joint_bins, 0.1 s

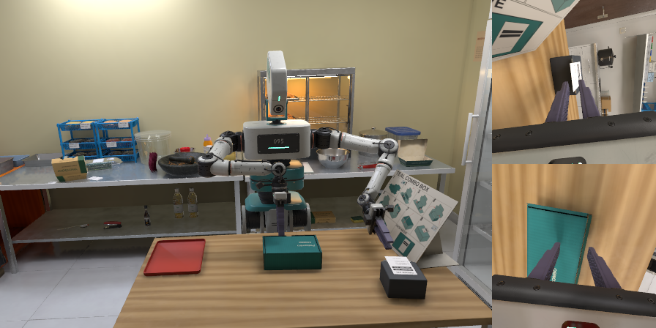R joints 83 20 -91 104 67 -87 -3, 465 -33 99, 27 -1 -96, -96 4 -27, 58. L joints 79 67 -122 106 -37 -48 40, 601 362 97, 97 -1 -26, 26 0 97, 21. Torso joints 392. Base. Camera 1769 -197 768, -96 2 -27, 3 100 -3

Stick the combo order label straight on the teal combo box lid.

130 129 130 129 130 126 128 116 128 128 128 128 128 128 128 41 128 128 128 128
